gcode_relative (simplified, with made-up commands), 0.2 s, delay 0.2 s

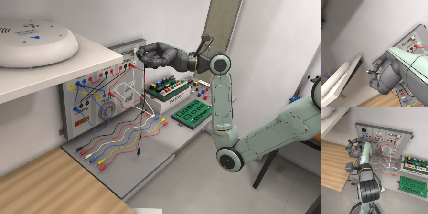R 413 441 470, -27 95 -15, 96 27 -1, 0, tips 23 42 129, 25 66 131, 8 54 76, -13 52 67. Base. Camera -302 610 790, 78 -29 -55, -26 -96 13

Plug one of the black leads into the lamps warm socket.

G91 G1 X21.2 Y-23.7 Z-46.7 A-3.1 B9.1 C-6.2 S0.0
